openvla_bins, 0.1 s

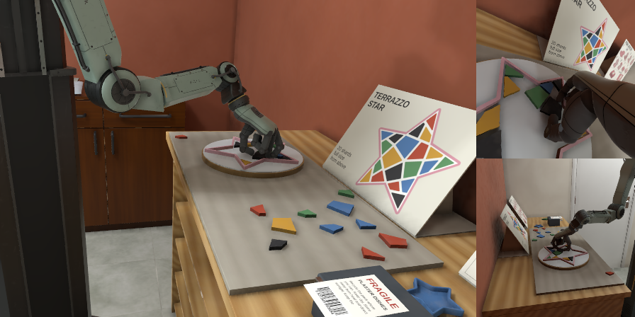R 64 -3 1143, -7 94 34, 93 19 -33, 21, tips 22 29 129, 23 83 131, 8 54 76, -14 52 68. Base. Camera 409, 7 -94 -34

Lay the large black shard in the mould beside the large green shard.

128 128 128 128 128 128 48 128 128 128 128 129 128 128 128 131 128 127 130 128 128 128
